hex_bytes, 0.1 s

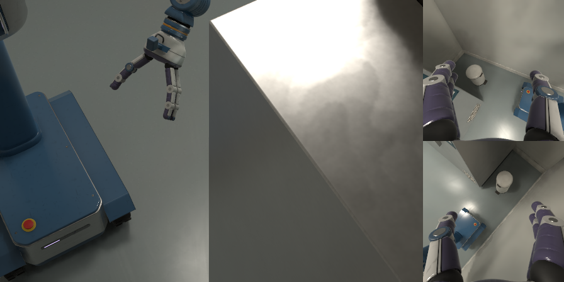R -531 1146 602, 44 89 -15, -30 -1 -95, 126, tips 0 -75 146, 12 74 147, -12 74 147. L -142 1253 850, -43 56 -70, -82 9 57, 126, tips 0 75 145, 12 -74 147, -12 -74 147. Camera 2439, 0 86 51, 100 0 0

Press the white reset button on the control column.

8008008008008008000008008008008008008008008008007AB7A284886179E77B000800800800800800800800800800
